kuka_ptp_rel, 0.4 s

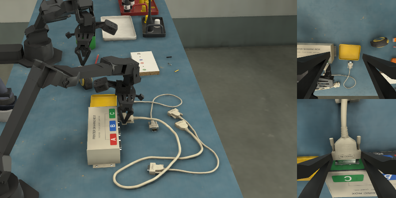R joints 42 38 66 6 81 -138, 421 -116 49, -14 2 -99, -2 -100 -1, 54. L joints 62 48 15 3 120 62, 293 5 220, -6 2 -100, 3 100 2, 66. Camera 377 -1341 886, 9 84 -53, 99 -10 1

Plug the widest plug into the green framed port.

R: PTP_REL {A1 0.17, A2 -0.36, A3 0.63, A4 -0.12, A5 -0.40, A6 0.57}
R: GRIP(43.6)
